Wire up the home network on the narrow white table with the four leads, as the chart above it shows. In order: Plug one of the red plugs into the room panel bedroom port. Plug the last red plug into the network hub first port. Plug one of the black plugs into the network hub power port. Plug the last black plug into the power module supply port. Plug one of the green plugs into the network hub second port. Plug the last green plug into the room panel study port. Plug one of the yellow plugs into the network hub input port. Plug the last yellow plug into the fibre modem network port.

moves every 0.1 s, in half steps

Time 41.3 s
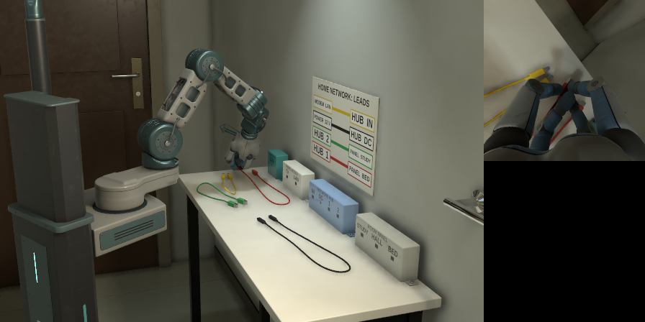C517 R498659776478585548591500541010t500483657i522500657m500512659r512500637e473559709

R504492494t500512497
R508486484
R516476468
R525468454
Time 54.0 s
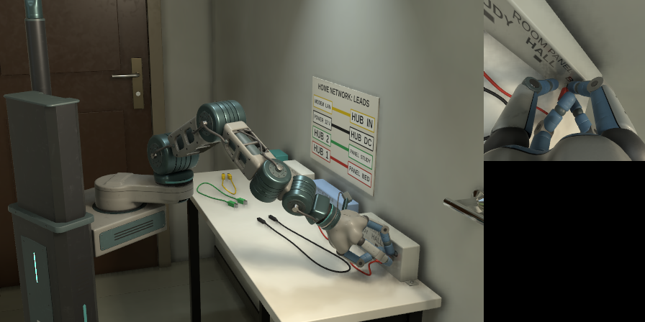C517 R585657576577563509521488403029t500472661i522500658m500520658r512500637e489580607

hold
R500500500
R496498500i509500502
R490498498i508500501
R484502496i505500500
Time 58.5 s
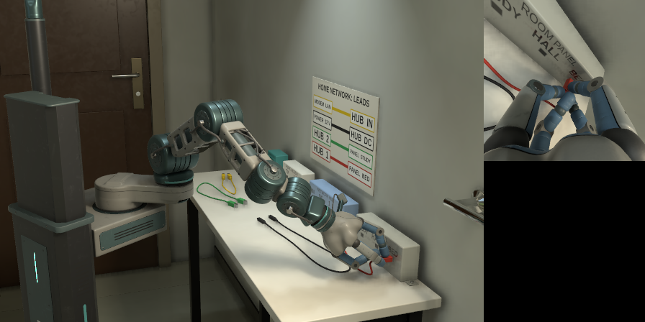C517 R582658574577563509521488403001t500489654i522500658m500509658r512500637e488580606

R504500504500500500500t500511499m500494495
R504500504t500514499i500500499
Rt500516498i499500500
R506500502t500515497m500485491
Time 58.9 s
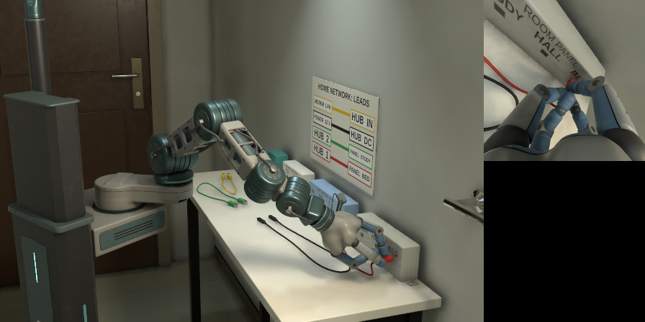C517 R581658575577563509522488403001t500496657i523500657m500516660r512500637e488579606

Rt500511496
Rt500507494
hold
hold
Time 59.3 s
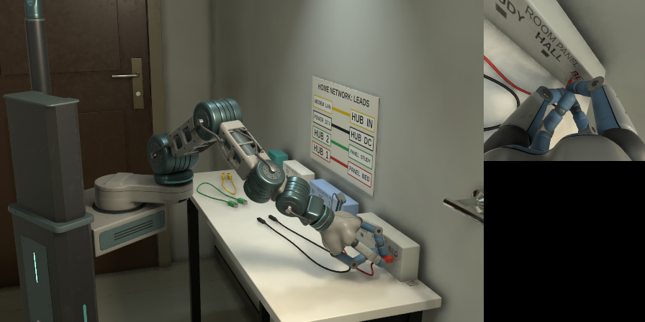C517 R581658575577563509522488403001t500496657i522500657m500516659r512500637e488579606

hold
hold
R512498500
R518498502
R524496504
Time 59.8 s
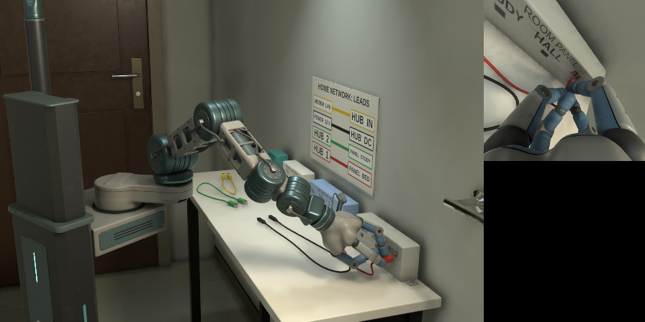C517 R582658575576564509522488403001t500496656i522500657m500516659r512500637e488580606

R530496504
R536496506
R544494511t500497499
R550494513t500496498i500500501
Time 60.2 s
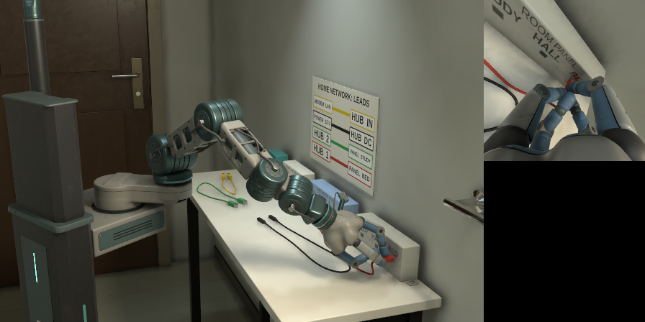C517 R582658575576565509521489403001t500494656i522500657m500514658r512500637e489580606

R552494513t500495498
R550492515i500500501
R546490516t500502502
R540492516i498500500
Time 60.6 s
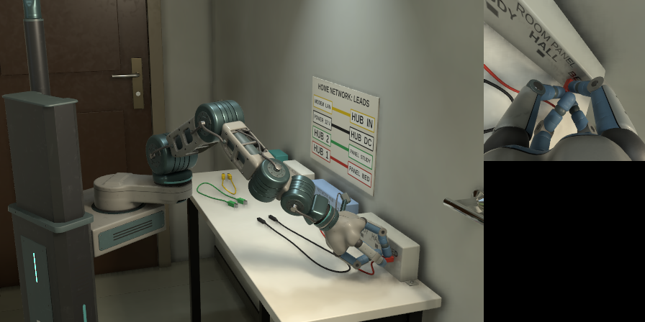C517 R583658574575565509521489403001t500490654i523500658m500510656r512500637e489580606

R532492514
R522496510i498500498
R512498506
R506500504i497500497
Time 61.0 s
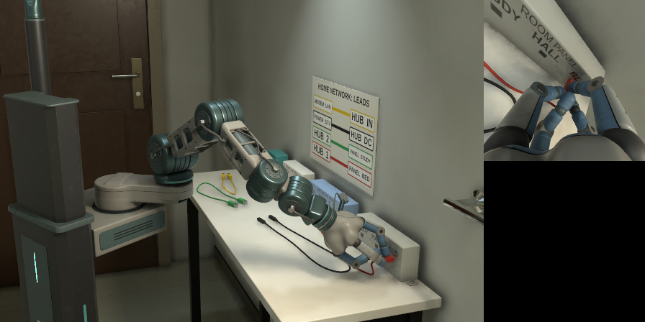C517 R582658575577564509521488403001t500491656i522500657m500512657r512500637e488580606

R502500502i497500497
R502500502
R502500500t500502500i499500499
hold
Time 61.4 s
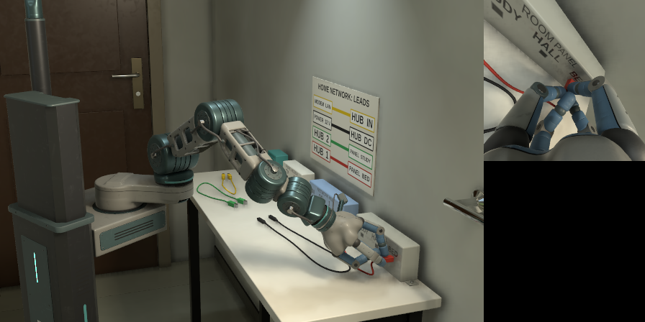C517 R582658575577563509522488403002t500491657i521500655m500512658r512500637e488580606

Ri501500502
R502500500t500492500i512500502m500507500
Rt500485498i513500502m500510500
R502500500t500486497m500510500
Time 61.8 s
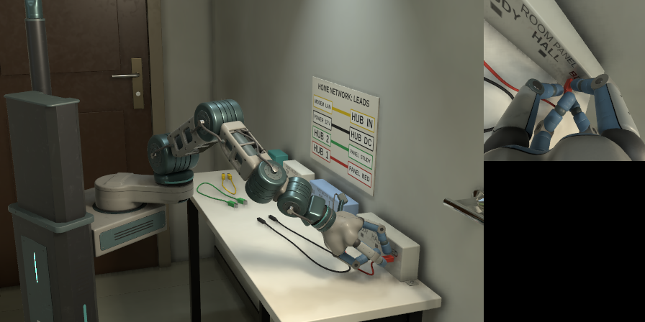C517 R582658575577563509521488403017t500481656i531500658m500518657r512500637e488580606

Rt500489498i506500500m500508500
R500500502t500499501m500502500
Rt500503503m500499500
R500500502t500505503
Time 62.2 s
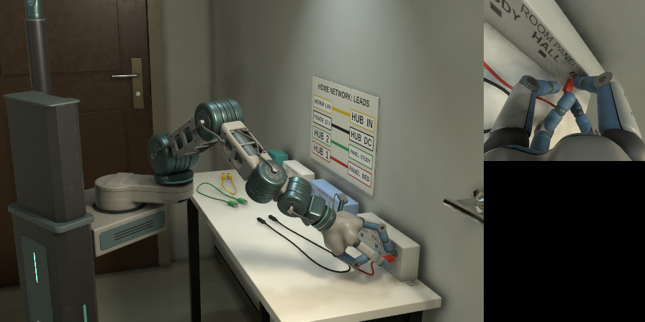C517 R582658575577563509521488403024t500478657i535500657m500521657r512500637e488580606

hold
hold
hold
hold
R498494500
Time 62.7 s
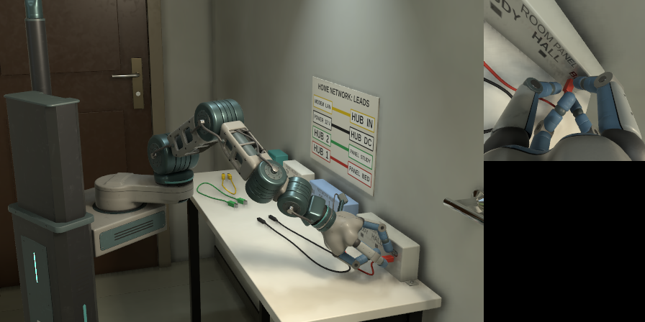C517 R582658575577563509521488403021t500480658i535500657m500520657r512500637e488580606

R494488500
R486478506500498500500
R480468516500494500500
R474464538500488504500
